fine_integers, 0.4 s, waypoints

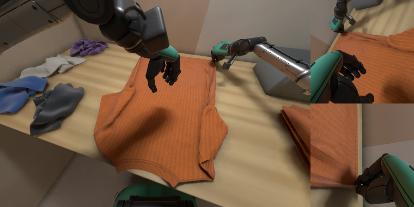R 804 -364 24, 48 -35 -80, 73 67 14, 0, tips 14 43 124, 22 52 126, 5 44 124, -13 47 121, -27 49 109. L 444 -22 146, 1 -1 -100, -58 82 -1, 42, tips 15 -18 124, 21 -75 125, 4 -75 125, -12 -76 122, -28 -78 109. Base. Head 0 34. Camera 214 0 346, 62 0 -78, 0 -100 0
80421,-36443,2351,10548,22736,-1603,0,1437,4273,12379,2237,5200,12619,498,4373,12354,-1270,4659,12121,-2723,4899,10942,44393,-2154,14572,-9447,29864,-160,4215,1532,-1820,12413,2134,-7524,12500,382,-7546,12498,-1212,-7606,12163,-2785,-7817,10914,0,0,0,-7,6014

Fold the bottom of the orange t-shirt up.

78465,-39217,2450,11361,22432,-1934,0,2134,8312,9802,1793,2487,11173,511,3584,11848,-1267,4643,12113,-2757,4935,10939,44349,-2159,14599,-9445,29856,-155,4203,1511,-1759,12414,2110,-7578,12494,402,-7621,12480,-1210,-7611,12159,-2825,-7734,10941,-669,-2843,671,-14,6012
